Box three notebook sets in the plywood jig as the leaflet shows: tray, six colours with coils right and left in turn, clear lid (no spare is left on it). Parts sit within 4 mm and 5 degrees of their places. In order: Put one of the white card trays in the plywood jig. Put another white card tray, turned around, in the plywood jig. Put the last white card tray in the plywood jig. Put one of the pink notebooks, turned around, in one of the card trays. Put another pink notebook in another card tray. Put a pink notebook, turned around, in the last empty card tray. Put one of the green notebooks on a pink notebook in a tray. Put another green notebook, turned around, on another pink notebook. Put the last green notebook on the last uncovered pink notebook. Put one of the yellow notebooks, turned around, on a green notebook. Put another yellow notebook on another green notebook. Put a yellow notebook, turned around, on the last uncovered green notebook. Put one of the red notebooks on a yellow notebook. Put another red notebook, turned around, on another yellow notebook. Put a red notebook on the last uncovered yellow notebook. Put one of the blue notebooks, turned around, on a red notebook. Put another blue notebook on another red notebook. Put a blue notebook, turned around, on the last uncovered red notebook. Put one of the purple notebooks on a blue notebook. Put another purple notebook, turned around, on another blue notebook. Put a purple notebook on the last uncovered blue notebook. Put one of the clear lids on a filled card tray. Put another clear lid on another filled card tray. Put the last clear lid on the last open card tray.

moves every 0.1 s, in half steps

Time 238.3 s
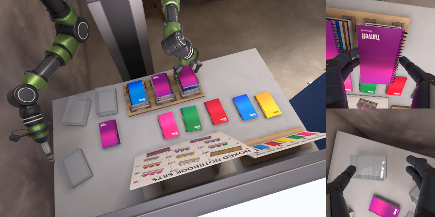C566 R373682289480591463439519577102t500440646i512559647m488559646e398640406 L519697383499600500596501527078t500547645i512452647m488452647e499632465

hold
hold
hold
hold
L500512500499502498500
L501524498
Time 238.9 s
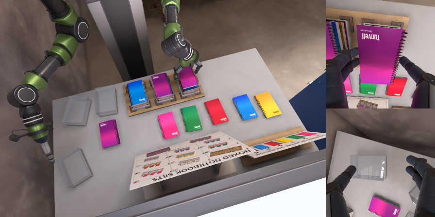C566 R373682289480591463439519577102t500440646i512559647m488559646e398640406 L519698383500600499597500526078t500547645i512452647m488452647e500632465

L501530498
L500528500t500490500i500509500m500509500
L500518500t500497500i500503500m500503500
Lt500501500i500499500m500499500
Lt500502500i500498500m500498500
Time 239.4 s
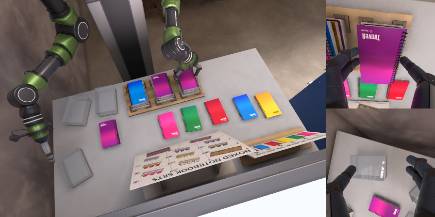C566 R373682289480591463439519577102t500440646i512559647m488559646e398640406 L519703383500600499597500525081t500549645i512451647m488451647e500633464

L499500502t500503500i500497500m500497500
Lt500504500i500496500m500496500
Lt500506500i500495500m500495500
Lt500504500i500497500m500497500
hold
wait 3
